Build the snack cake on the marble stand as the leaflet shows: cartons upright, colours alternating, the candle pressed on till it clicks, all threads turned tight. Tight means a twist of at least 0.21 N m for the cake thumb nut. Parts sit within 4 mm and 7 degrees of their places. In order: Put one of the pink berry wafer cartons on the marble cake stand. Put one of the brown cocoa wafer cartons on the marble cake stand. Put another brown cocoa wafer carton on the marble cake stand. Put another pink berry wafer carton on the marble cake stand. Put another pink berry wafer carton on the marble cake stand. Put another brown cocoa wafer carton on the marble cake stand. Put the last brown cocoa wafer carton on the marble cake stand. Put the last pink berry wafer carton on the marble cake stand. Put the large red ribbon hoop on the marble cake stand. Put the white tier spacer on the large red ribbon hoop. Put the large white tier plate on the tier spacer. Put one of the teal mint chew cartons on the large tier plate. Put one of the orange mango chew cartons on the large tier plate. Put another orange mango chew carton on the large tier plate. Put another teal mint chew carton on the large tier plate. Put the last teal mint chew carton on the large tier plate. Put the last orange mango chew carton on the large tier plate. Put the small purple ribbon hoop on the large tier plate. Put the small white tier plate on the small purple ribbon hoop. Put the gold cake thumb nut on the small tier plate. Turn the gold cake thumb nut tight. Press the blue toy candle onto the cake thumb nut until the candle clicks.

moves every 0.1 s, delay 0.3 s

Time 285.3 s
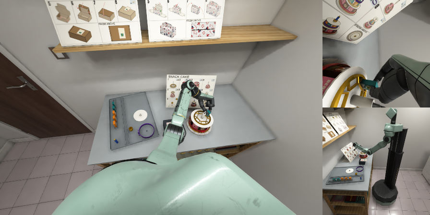C552 R590662374532570436589501546002t520542648i522572650m508554575r486552567e517632315 E457552

Rt500499500i500501500
hold
Rt500499500i500501500
Rt500499500i500501500
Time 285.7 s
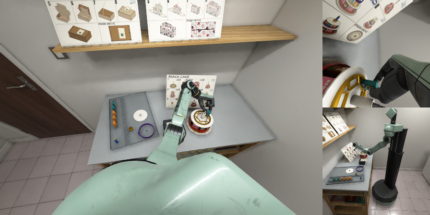C552 R590662374532570436589501546004t520541649i521573651m508554575r486552567e517632315 E457552

Rt500497500i500503500
hold
Rt500497500i499501500m500500502r500498504
Rm500499507r500498506
Rm500496507r500499506
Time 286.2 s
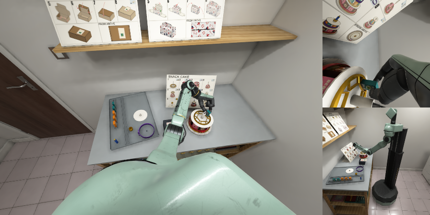C552 R590662374532570436589501546007t520539649i522575650m508554575r486552567e517632314 E457552

Rm500499508r500499507
Rr500499506
Rm499502504r500499505
Rm499500503
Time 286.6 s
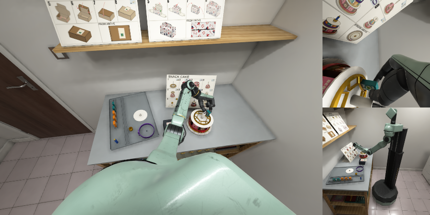C552 R590662374532570436589501546009t520536649i521577650m508552581r486550573e517632314 E457552

R499492500t500498500i500501500m500500503
R499477500
R493466503500497500500
R481462506500492500500m500500501
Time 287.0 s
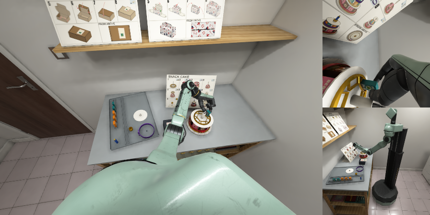C552 R590662374532570436589501546009t520536649i521576650m508552587r486548579e517632314 E457552

R470467508500488501500
R464477509500485501500
R461486509500484501500
R461492509500484501500
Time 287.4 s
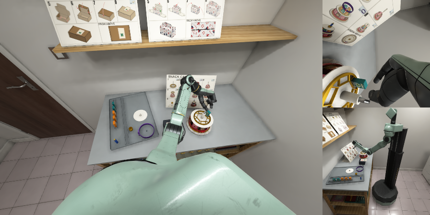C552 R586649376536570439586500551011t519534649i521578650m508552589r486548579e515632315 E457552

R461495509500484501500
R461497508500484502500
R462498507500484502500
R462500507500484502500
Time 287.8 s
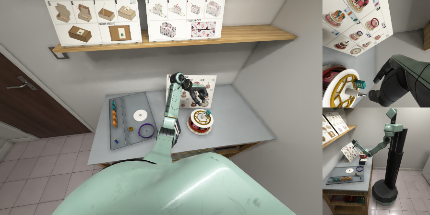C552 R570641380549571450571501570011t519535649i521578650m508552590r486548579e507638312 E457552

R462501506500484502500
R462502506500484502500
R462503505500484501500
R462504505500484501500
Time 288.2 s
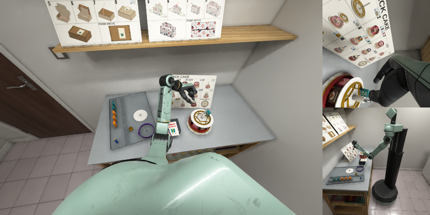C552 R553641384558573464551502586011t519535649i521578650m508552590r486548579e499643307 E457552

R462504505500484502500
R462504504500484502500
R462505503500484502500
R462505503500484502500
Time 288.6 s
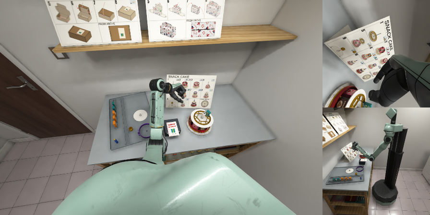C552 R536642388565573480527503596011t519535649i521578650m508552590r486548579e493647301 E457552

R463506503499484502500
R463506503499483502500
R463507503499483502500
R463508502499484502500
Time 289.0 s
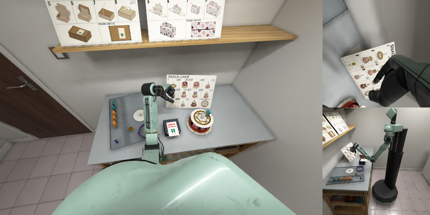C552 R519644390566575496503503600011t519535649i521578650m508552590r486548579e489651295 E457552

R462507502500484502500
R463507501499483502500
R464508501499483502500
R463508502499484502500
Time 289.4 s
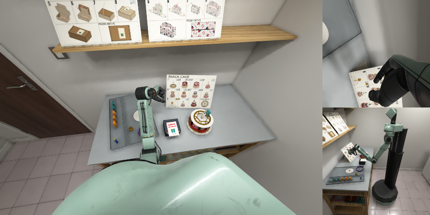C552 R502647392564576512477504597011t519535649i521578650m508552590r486548579e486653291 E457552

R463509501499484501500
R463509500499483501500
R463509500499483502500
R464509500499483502500
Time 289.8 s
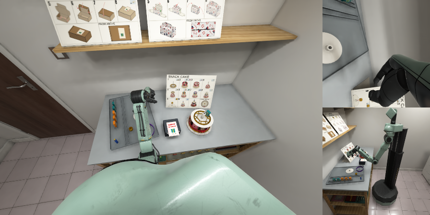C552 R485650393557578526453505588011t519535649i521578650m508552590r486548579e484654287 E457552

R464510500498483501500
R463510500498483501500
R463510499499483501500
R463510499499483501500
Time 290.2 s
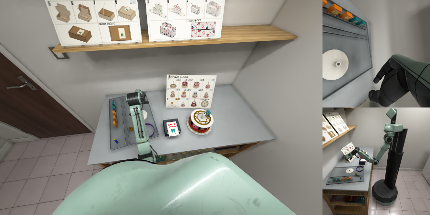C552 R468654393548579539432506573011t519535649i521578650m508552590r486548579e482655285 E457552

R464510499498483501500
R463511498498483501500
R463512498499484501500
R463511498499483501500
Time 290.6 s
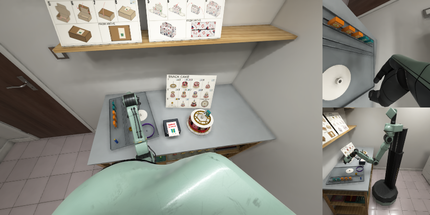C552 R451659393536580548415507553011t519535649i521578650m508552590r486548579e480655285 E457552

R463511497498483501500
R464512497498483500500
R463513497498483500500
R463513496498483501500
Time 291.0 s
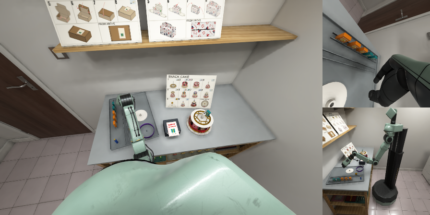C552 R434664393523581554405508529011t519535649i521578650m508552590r486548579e477654287 E457552

R463513496499483501500
R463515495499483500500
R466516495499484500500
R469517495499486500500
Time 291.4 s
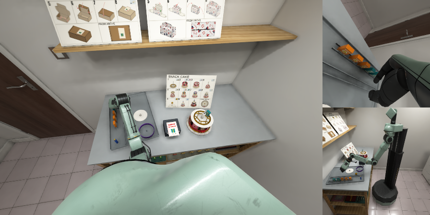C552 R416669391509582556400508503011t519535649i521578650m508552590r486548579e473651290 E457552

R479513496499490500500
R491506498
hold
hold
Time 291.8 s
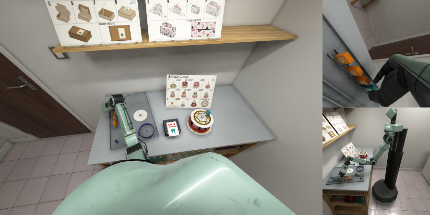C552 R400676389496583556403509480011t519535649i521578650m508552590r486548579e468648294 E457552

hold
hold
hold
hold
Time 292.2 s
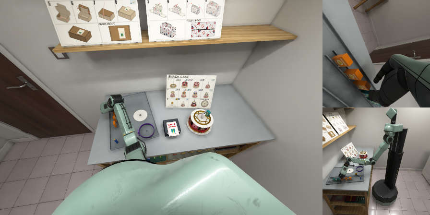C552 R398678388494583555403509476011t519534649i521578650m508552590r486548579e467647295 E457552

R500500501
hold
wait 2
R500509499
R500518498
